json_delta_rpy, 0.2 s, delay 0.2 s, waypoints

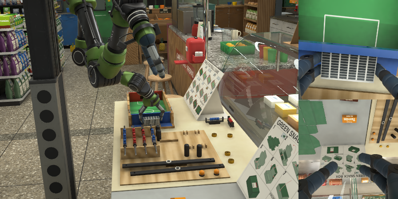R 345 -665 1306, 35 2 -94, -6 100 0, 36, tips 0 -27 145, 12 26 147, -12 26 147. L 376 115 855, -1 20 -98, 100 0 -1, 80, tips 0 49 145, 12 -48 147, -12 -48 147. Base. Camera 234 -1723 1559, 7 95 -31, 100 -8 -4

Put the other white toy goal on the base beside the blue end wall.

{"right": {"position": {"x": -0.1, "y": 0.0, "z": 0.1}, "rotation": {"roll": -0.2, "pitch": 0.3, "yaw": -0.5}, "thumb": {"thumb_x": 0.0, "thumb_y": -0.3, "thumb_z": 0.1}, "index": {"index_x": 0.0, "index_y": 0.1, "index_z": 0.5}, "middle": {"middle_x": 0.0, "middle_y": 0.1, "middle_z": 0.5}}, "left": {"position": {"x": 0.0, "y": -0.2, "z": 0.9}, "grip": 0.77, "thumb": {"thumb_x": 0.0, "thumb_y": 9.1, "thumb_z": 0.0}, "index": {"index_x": 0.0, "index_y": -8.8, "index_z": 0.0}, "middle": {"middle_x": 0.0, "middle_y": -8.8, "middle_z": 0.0}}}
